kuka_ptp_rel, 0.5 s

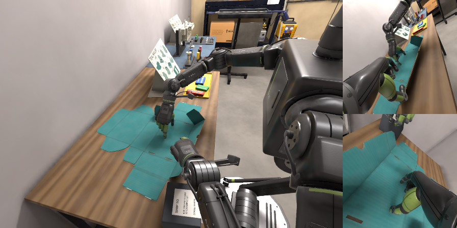R joints 72 28 -91 84 -82 51 138, 471 -19 18, 0 -4 -100, 0 100 -4, 52, tips 15 1 124, 15 92 125, 6 44 74, -10 40 66, -21 39 60. L joints 0 73 -27 142 49 -32 11, 323 151 89, 21 -25 -95, -59 74 -32, 27, tips 16 -17 107, 16 -76 108, 6 -44 74, -10 -40 67, -21 -39 60. Torso joints 387. Base. Camera 204 490 592, 34 -70 -63, -92 -40 -5

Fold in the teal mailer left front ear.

R: PTP_REL {A1 -0.81, A2 -0.80, A3 -0.38, A4 -1.27, A5 -0.19, A6 -0.36, A7 -0.56}
R: GRIP(51.8)
R: SET_index({index_x -0.2, index_y 1.4, index_z -0.1})
L: PTP_REL {A1 -4.60, A2 -8.12, A3 -4.11, A4 -6.61, A5 -11.03, A6 3.73, A7 0.12}
